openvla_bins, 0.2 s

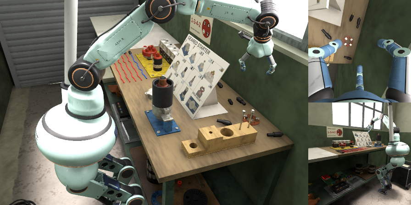R 420 -153 1052, 20 54 82, 97 -25 -7, 96, tips 0 -56 147, 48 28 146, -49 28 147. Base. Camera 1509, 0 -84 -55

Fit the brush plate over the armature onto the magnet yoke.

149 156 143 139 125 128 172 128 128 128 128 128 128 128 128 128 128 128 128
